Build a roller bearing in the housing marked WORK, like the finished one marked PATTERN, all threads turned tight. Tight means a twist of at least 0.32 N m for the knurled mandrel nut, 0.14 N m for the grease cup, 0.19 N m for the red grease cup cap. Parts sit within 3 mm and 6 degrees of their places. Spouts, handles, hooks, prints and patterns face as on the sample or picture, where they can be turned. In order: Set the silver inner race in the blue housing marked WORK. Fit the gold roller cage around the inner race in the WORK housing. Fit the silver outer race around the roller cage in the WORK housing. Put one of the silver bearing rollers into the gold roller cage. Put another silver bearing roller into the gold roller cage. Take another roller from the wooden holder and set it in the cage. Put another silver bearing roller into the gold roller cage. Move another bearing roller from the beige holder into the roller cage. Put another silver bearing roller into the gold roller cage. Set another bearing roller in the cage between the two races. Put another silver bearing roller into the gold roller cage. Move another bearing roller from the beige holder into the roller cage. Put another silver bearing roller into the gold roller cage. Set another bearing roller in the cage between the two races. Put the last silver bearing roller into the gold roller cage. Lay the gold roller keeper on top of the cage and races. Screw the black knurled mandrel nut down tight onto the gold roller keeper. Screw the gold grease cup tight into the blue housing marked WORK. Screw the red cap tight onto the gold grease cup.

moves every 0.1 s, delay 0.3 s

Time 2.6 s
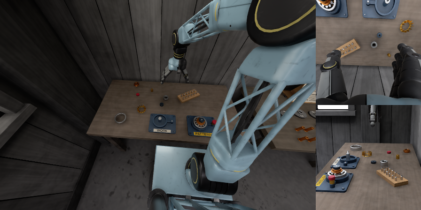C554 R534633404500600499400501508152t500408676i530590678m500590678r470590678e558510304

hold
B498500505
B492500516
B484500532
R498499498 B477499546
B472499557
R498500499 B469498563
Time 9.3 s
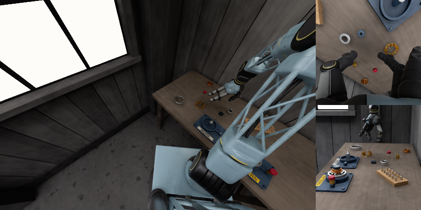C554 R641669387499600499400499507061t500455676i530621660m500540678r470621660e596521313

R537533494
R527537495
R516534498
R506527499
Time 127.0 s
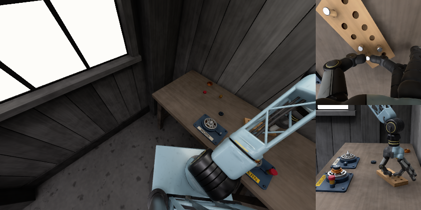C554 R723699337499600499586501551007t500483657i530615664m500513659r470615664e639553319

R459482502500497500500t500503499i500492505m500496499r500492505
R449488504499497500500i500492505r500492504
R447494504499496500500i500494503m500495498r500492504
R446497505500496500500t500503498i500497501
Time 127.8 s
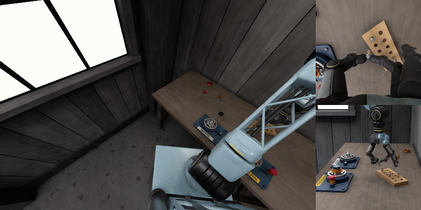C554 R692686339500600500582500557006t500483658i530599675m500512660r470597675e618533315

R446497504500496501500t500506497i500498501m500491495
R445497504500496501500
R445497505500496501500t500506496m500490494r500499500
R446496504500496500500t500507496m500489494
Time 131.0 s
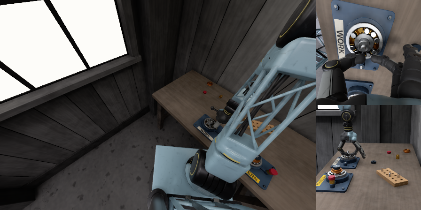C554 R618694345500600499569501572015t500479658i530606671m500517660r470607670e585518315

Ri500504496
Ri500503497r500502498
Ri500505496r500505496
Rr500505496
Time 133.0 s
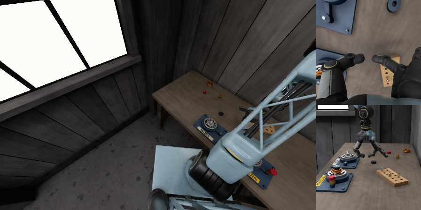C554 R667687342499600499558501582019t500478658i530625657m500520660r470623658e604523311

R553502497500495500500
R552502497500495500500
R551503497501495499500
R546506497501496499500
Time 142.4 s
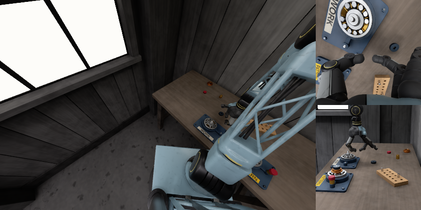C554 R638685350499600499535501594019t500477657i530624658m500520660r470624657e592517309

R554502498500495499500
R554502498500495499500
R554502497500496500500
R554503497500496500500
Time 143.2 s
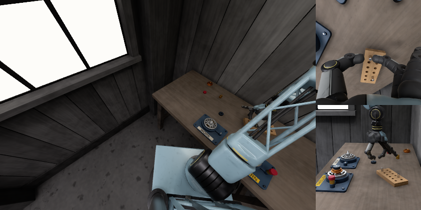C554 R685687348498600499521501598019t500477657i530624658m500520660r470624657e619531310

R553504497500496499500
R548507498500497499500
R540511499500497499500
R526515498
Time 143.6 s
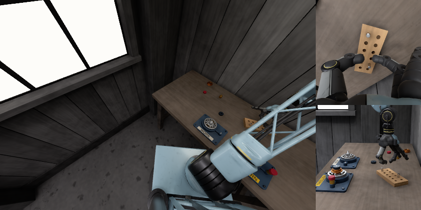C554 R708688347499600499514501599019t500477657i530624658m500520660r470624657e632540310

R511516499
R503511500
hold
hold
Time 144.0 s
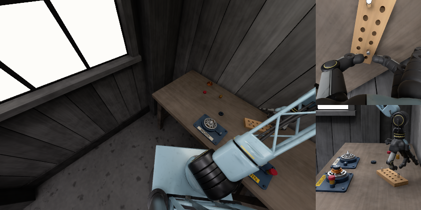C554 R725693346499600499509501600019t500477657i530624658m500520660r470625657e643551310

hold
hold
R499506500
R499512501
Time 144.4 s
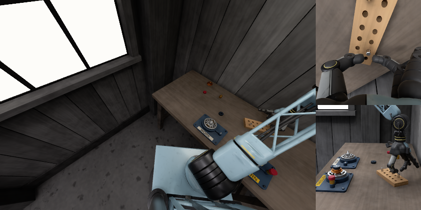C554 R726696346499600499510501600019t500477657i530624658m500520660r470625657e644553310

R499514501
R500510500
R500506499
R500503500
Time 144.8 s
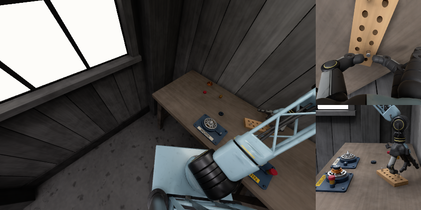C554 R726697346500600499510501600019t500477657i530624658m500520660r470625657e645554311

hold
Rt500502500m500498500
Rt500505500m500495500
hold
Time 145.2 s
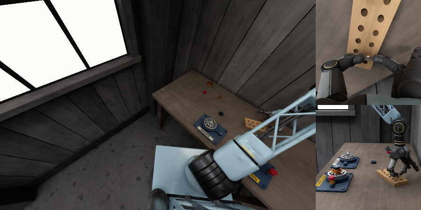C554 R726702346500600499510501600019t500477657i530624658m500520660r470625657e646556311

Rt500504500m500495500
Rt500503500m500495500
Rt500499500m500498499
Rt500502498i500499501m500494496r500497503
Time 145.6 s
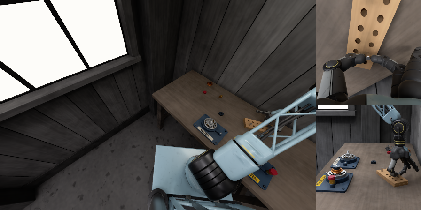C554 R726702346500600499510501600011t500481657i530624658m500516660r470625657e646556311

Rt500505497i500494505m500491494r500493506
R500498500t500506496i500491508m500490494r500493506
R500491500t500507497i500491507m500490495r500492506
R499482500i500492506r500492506
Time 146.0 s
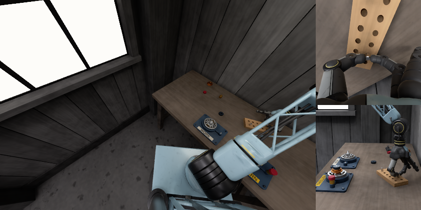C554 R726702346500600499510501600009t500481657i530623659m500514659r470623658e646556311

R493476500i500494504r500492506
R485475500500499500500i500498502r500492505
R470480502500498500500r500492505
R456486503500496500500i500501499r500493504
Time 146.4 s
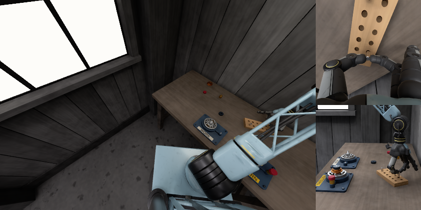C554 R726697346500600499510501600007t500482657i530610669m500513659r470614666e645554311

R447492504500495501500i500499500r500493504
R445495504500495501500i500497502r500494503
R445496504500494501500i500495503r500495503
R444496505500494500500i500495503r500496502
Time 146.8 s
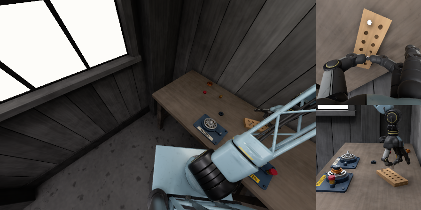C554 R711689347500600499505501600007t500483657i530608670m500513659r470605672e636543309

R444495504499494500500i500498501r500496501
R444495504499494501500i500499501r500498501
R444496504500494501500i500499500r500498501
R444496504500494501500
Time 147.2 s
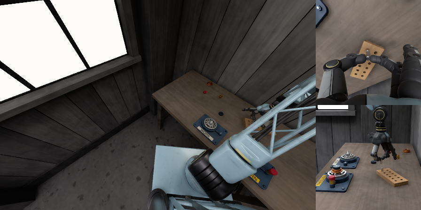C554 R690687349500600500498500600007t500483657i530603673m500513659r470599675e623532308

R444496504500494501500i500501499
R444496505500494501500i500498501
R445496504500494501500
R445496504499494501500
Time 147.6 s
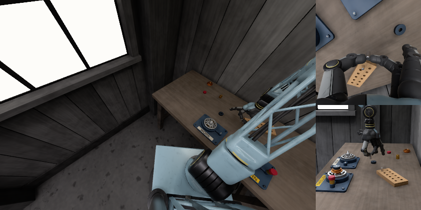C554 R663685351500600500488500599007t500483657i530601674m500513659r470596676e610524307

R445496504499494501500
R445496504500494501500
R449500504500496500500
R456505503500497500500
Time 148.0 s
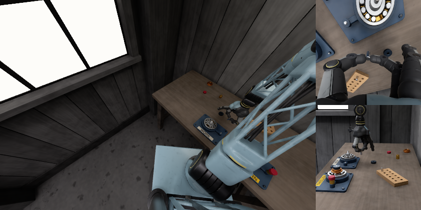C554 R639684352500600499479501598007t500483657i530600675m500513659r470596676e598518305

R471513503500498501500
R487516501
R497511500
hold
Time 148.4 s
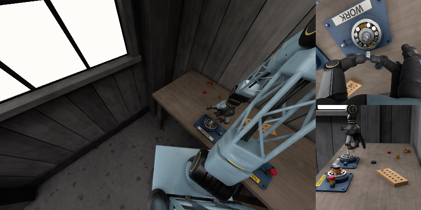C554 R619684354501600499473501596007t500483657i530599675m500513659r470596676e587514305

hold
R500500500
hold
hold
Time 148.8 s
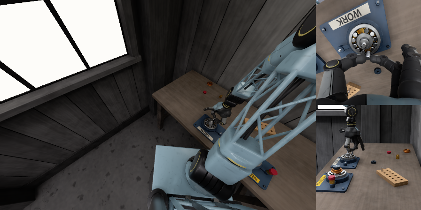C554 R617688354500600499472501596007t500483657i530599675m500513659r470596676e588516308

R501504500498500499500
R501508500497500499500
R500510501
R500509500499500500500
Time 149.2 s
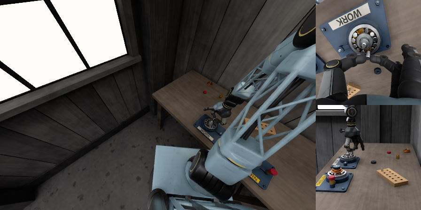C554 R617688354500600499473501596007t500483657i530599675m500513659r470596676e589516308

R500508500
R500509500i500499500m500492497r500499500
Rt500502499m500497499
Rt500499500i500501500m500501500r500501500
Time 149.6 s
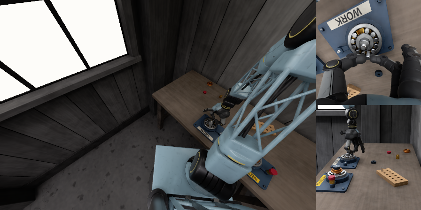C554 R617693354500600496472504596007t500483657i530599675m500513659r470596676e589518313

Ri500501500r500501500
Rt500499500
Rt500499500m500501500
R500500500t500496500m500503500
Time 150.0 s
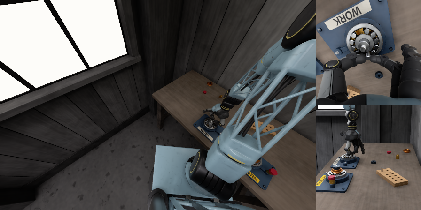C554 R617694354501600496472504596009t500482657i530600675m500514660r470596676e590520315

Rt500495499m500504499
Rt500497500i500512492m500504500r500514492
Ri500514491m500503500r500521487
Rt500500501i500515490r500520487
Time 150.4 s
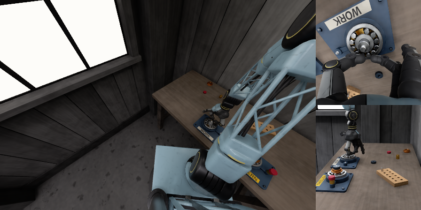C554 R617694354501600496472504596011t500481657i530600675m500515660r470596676e590520315

Ri500515489r500515489
Ri500512491r500510492
Rr500507494
Ri500504497
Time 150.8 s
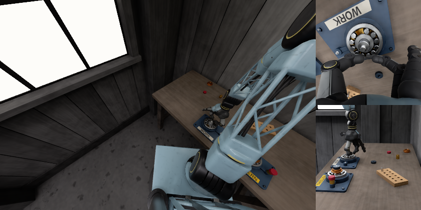C554 R617694354501600496472504596018t500478657i530614666m500519660r470615664e590520315

R500499500
R501491500r500501499
R505483500
R518481498i500502498
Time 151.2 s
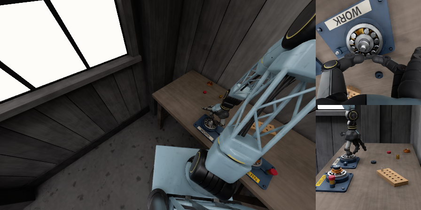C554 R617694354501600496472504596018t500478658i530624658m500520660r470624658e590520315

R534485497
R546493497
R551499496501500500500i500503497
R553502496
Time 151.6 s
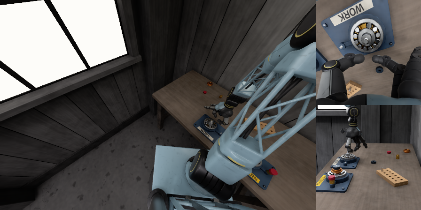C554 R623688353501600496472504596018t500478658i530623659m500520660r470624657e590517310

R553502495
R553501495
R553501496501501500500
R553501496
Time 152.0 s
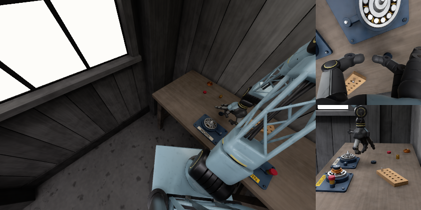C554 R644687352500600497472503596018t500478658i530623659m500520660r470624657e600520308

R553502495
R553502496
R552502496501500499500
R547506496e525517501
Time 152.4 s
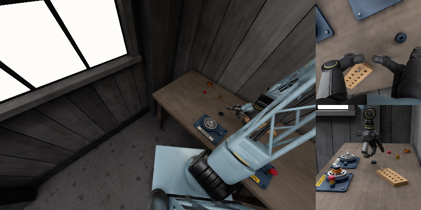C554 R667688350499600498473502596019t500478658i530622659m500520660r470624657e612525307

R539511496e523518503
R525515499e518516504
R511516500e512512505
R502510500e505506503
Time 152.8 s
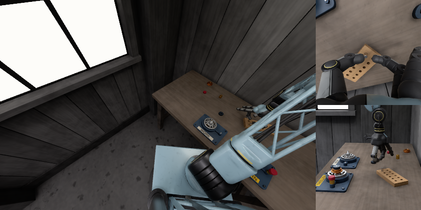C554 R688690348499600499473501596019t500478658i530622659m500520660r470624657e624532306

R500503500e501501501
hold
hold
R500507500
